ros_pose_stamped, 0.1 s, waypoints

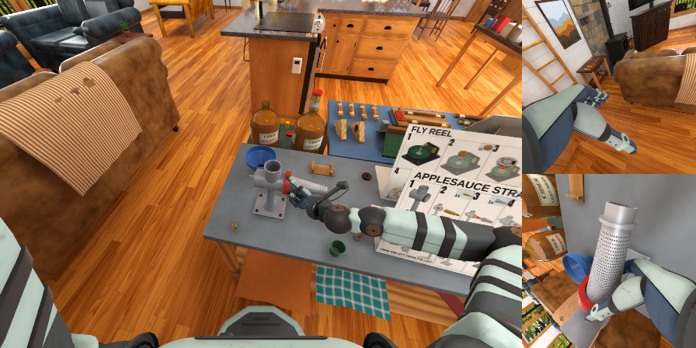R 512 -93 169, 76 64 13, 19 -3 -98, 70, tips 11 -2 105, 21 80 106, 5 81 106, -8 34 52. L 406 443 572, 40 28 -87, 57 -82 0, 81, tips 13 10 103, 18 -89 104, 3 -89 105, -11 -90 102. Base. Head 0 50. Camera 130 -2 679, 64 0 -77, 0 -100 0
right_pose: {position: {x: 0.5121, y: -0.0934, z: 0.1690}, orientation: {x: -0.617, y: 0.236, z: -0.367, w: 0.655}}
right_gripper: {position: 0.0703}
right_thumb: {thumb_x: 0.0113, thumb_y: -0.0024, thumb_z: 0.1054}
right_index: {index_x: 0.0207, index_y: 0.0801, index_z: 0.1059}
right_middle: {middle_x: 0.0054, middle_y: 0.0809, middle_z: 0.1056}
right_ring: {ring_x: -0.0081, ring_y: 0.0341, ring_z: 0.0522}
left_pose: {position: {x: 0.4057, y: 0.4428, z: 0.5715}, orientation: {x: -0.923, y: -0.288, z: -0.242, w: 0.077}}
left_gripper: {position: 0.0806}
left_thumb: {thumb_x: 0.0126, thumb_y: 0.0103, thumb_z: 0.1033}
left_index: {index_x: 0.0178, index_y: -0.0890, index_z: 0.1043}
left_middle: {middle_x: 0.0033, middle_y: -0.0895, middle_z: 0.1053}
left_ring: {ring_x: -0.0106, ring_y: -0.0901, ring_z: 0.1021}
base: {forward: 0.0000, left: 0.0000, turn_left: 0.000}
head: {pan: 0.000, tilt: 0.872}

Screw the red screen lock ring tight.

right_pose: {position: {x: 0.5141, y: -0.0934, z: 0.1710}, orientation: {x: -0.646, y: 0.348, z: -0.251, w: 0.631}}
right_gripper: {position: 0.0561}
right_thumb: {thumb_x: 0.0138, thumb_y: 0.0349, thumb_z: 0.1043}
right_index: {index_x: 0.0183, index_y: 0.0592, index_z: 0.1058}
right_middle: {middle_x: 0.0054, middle_y: 0.0620, middle_z: 0.1035}
right_ring: {ring_x: -0.0082, ring_y: 0.0340, ring_z: 0.0502}
left_pose: {position: {x: 0.4059, y: 0.4434, z: 0.5713}, orientation: {x: -0.924, y: -0.288, z: -0.242, w: 0.076}}
base: {forward: -0.0005, left: 0.0000, turn_left: 0.000}
